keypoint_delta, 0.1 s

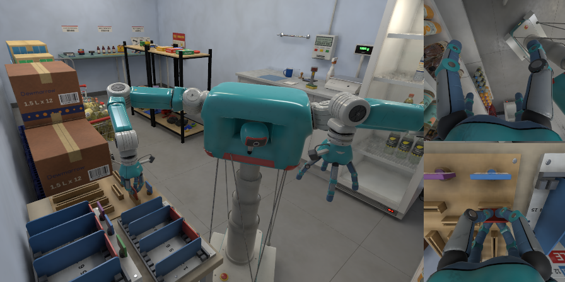R -285 604 767, 1 100 0, -9 0 -100, 11, tips 0 -11 123, 11 0 124, 0 13 123, -12 0 123. L 334 394 559, 0 100 0, -96 0 29, 126, tips 0 73 123, 73 0 123, 0 -73 123, -73 0 123. Base. Camera 1485, 1 45 89, 100 -3 0

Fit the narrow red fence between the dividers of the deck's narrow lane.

R499497500499501490501501511t500504500i497500499m500496500r502500500 L500500500
